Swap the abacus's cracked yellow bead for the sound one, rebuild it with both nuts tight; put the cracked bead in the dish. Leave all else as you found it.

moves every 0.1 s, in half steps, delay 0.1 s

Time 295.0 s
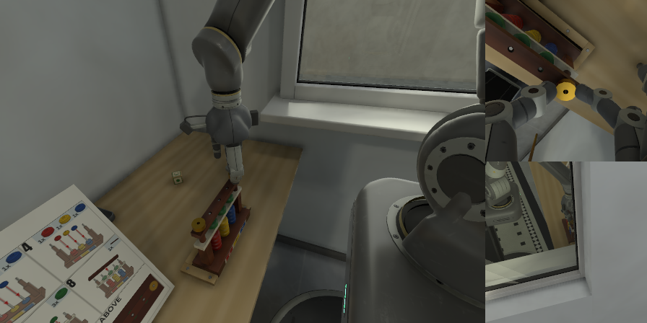C536 R491586358500600500500500600021t500476675i530594677m500521677r470594676e547444323

R500500500500590500500
R500498500500572500500
R500498500500542500500
R500500500500514500500
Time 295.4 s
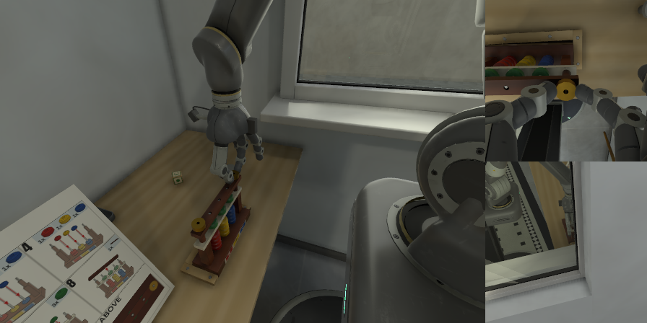C536 R491586358500600500551500586021t500476675i530594677m500521677r470594676e545443322

hold
hold
R500498500500518500500
R500498500500538500500
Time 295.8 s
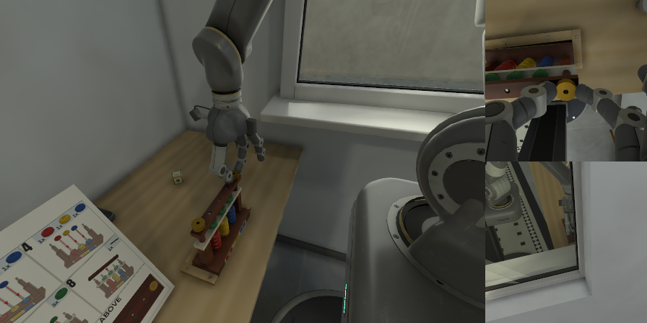C536 R491586358500600500560500580021t500476675i530594677m500521677r470594676e545443321

R500500500500554500500
R501500499500564500500
R501500499500570500500
R500500500500568500500
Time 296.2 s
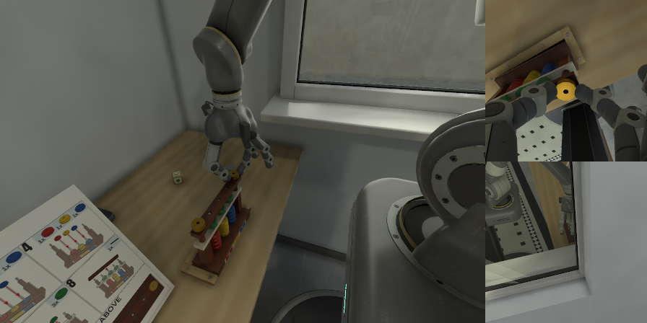C536 R491586358500600500587500549020t500477675i530594677m500520677r470594676e543443319

R500500500500558500500e496498496
R500500500500544500500
R500500500501524499500
hold
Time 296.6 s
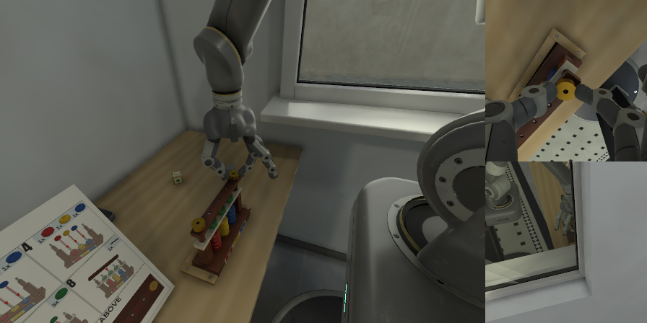C536 R491586358500600500598500518020t500477675i530594677m500520677r470594676e542442318

R500500500500502500500
hold
hold
R500500500500500500500t500509497m500486495
R500500500500498500500t500503499m500495499
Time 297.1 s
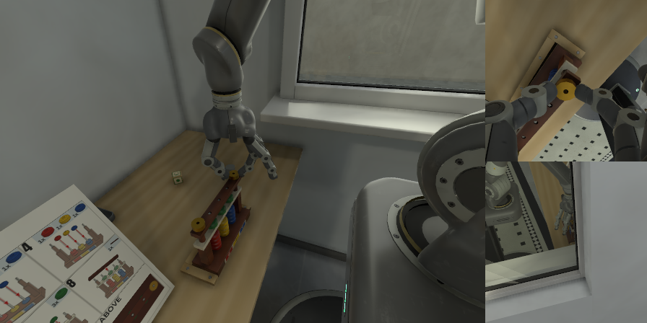C536 R491586358500600500598500518020t500477675i530594677m500520677r470594676e542442318

R500500500500496500500t500499500m500501500
R500498500t500498500m500502500
R500484500500502500500t500497500m500503500
R501466499500506500500t500496500m500504500
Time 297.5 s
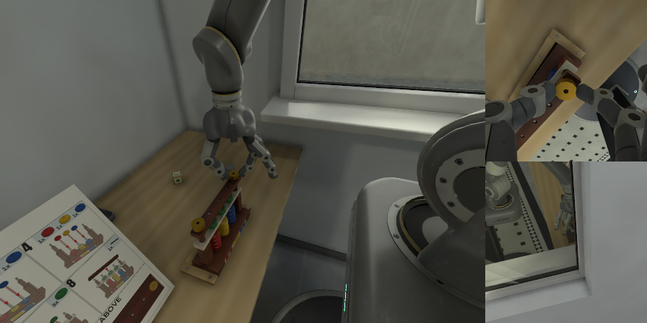C536 R491586358500600500598500520025t500475675i530594677m500523678r470594676e543442317

R504434493t500488500i500515492m500512500r500515492
R505408486t500480500i500522487m500520500r500517491
R507398480t500482500i500522486m500518500r500517490
R509402478t500488500i500515489r500516489
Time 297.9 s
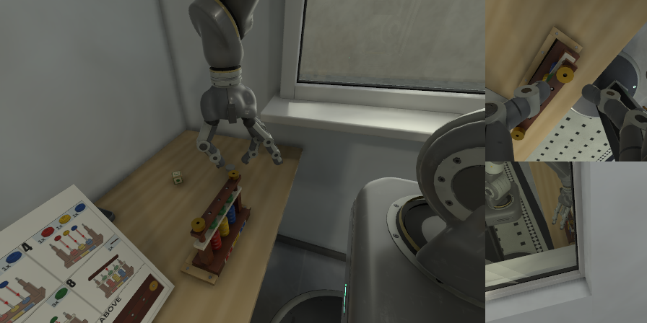C536 R492570356500600501598500517054t500461676i530611668m500538678r470608669e550437302

R506426484i500510492r500513490
R504454490r500509493
R501480496r500505496
hold
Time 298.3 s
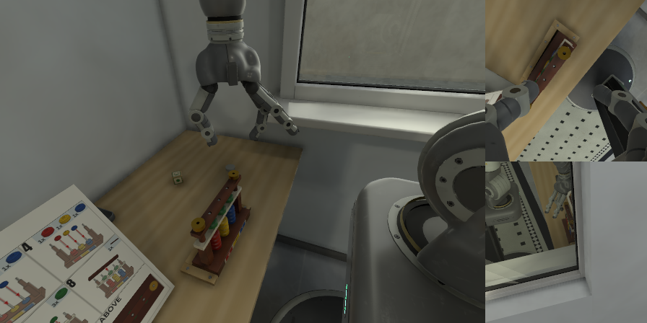C536 R493556353500600501598500517069t500453676i530623658m500545678r470623658e554436292

Ri500501499
hold
hold
hold
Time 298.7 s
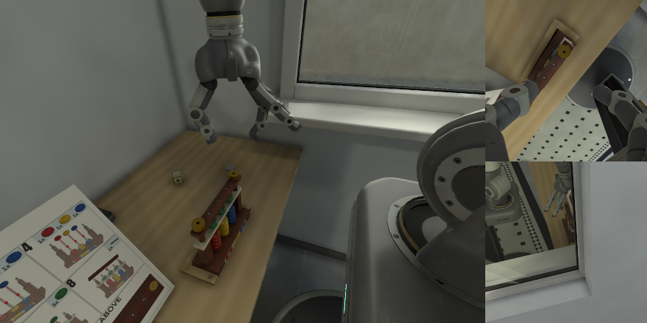C536 R493556353500600500598500517069t500453676i530624657m500545678r470625657e554436293

hold
hold
hold
hold
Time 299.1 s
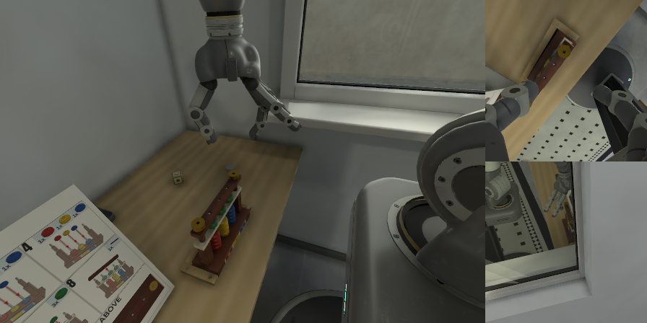C536 R493556353500600500598500517069t500453676i530624657m500545678r470625657e554436293

hold
hold
hold
hold
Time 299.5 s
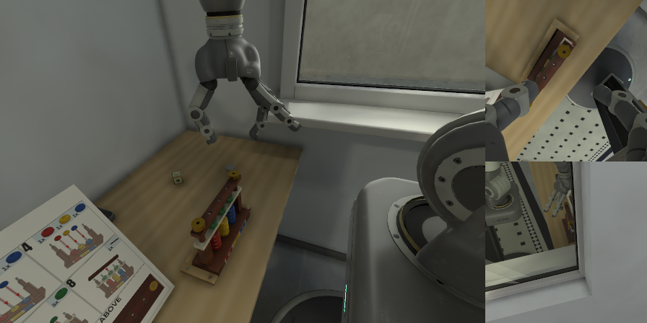C536 R493556353500600500598500517069t500453676i530624657m500545678r470625657e554436293

done
